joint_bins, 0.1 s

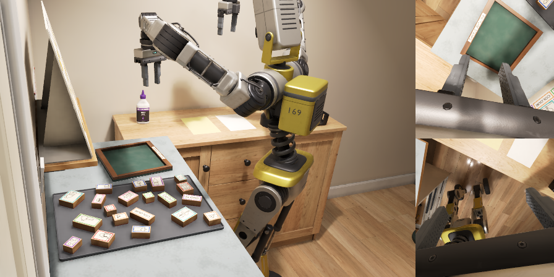R joints -24 140 54 85 -45 107 -144, 387 -254 451, 0 0 -100, 0 -100 0, 110. L joints 135 37 -122 90 -53 93 -149, 437 205 315, -8 2 -100, 21 98 0, 43. Torso joints 453. Base. Camera -419 1330 756, 43 -80 -42, -86 -50 7

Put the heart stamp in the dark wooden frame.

128 128 128 128 128 128 128 255 125 142 125 146 120 123 127 99 128 128 128 128
